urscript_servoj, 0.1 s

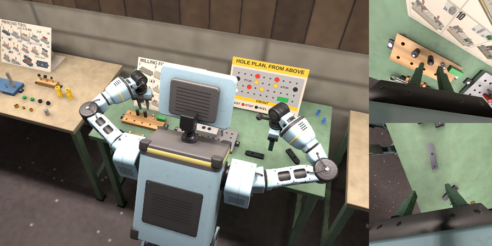R joints 133 74 -75 126 109 -109 -33, 377 -340 168, 0 0 -100, 100 -2 0, 72. L joints 129 67 -87 103 -85 99 -130, 492 391 102, 0 0 -100, 24 -97 0, 33. Torso joints 344. Base. Camera -763 -315 1468, 64 24 -73, 31 -95 -4
servoj([2.3281, 1.2828, -1.3156, 2.2001, 1.8959, -1.8998, -0.5707]) # right
rq_move(88) # right
servoj([2.2554, 1.1729, -1.5173, 1.7993, -1.4790, 1.7290, -2.2631]) # left
rq_move(180) # left
set_torso([0.344])
set_base([0.000, 0.000, 0.0000])

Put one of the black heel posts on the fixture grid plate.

servoj([2.3286, 1.2806, -1.3162, 2.1998, 1.8955, -1.9007, -0.5682]) # right
servoj([2.2486, 1.1728, -1.5194, 1.8003, -1.4835, 1.7215, -2.2631]) # left
set_base([0.000, 0.000, 0.0004])
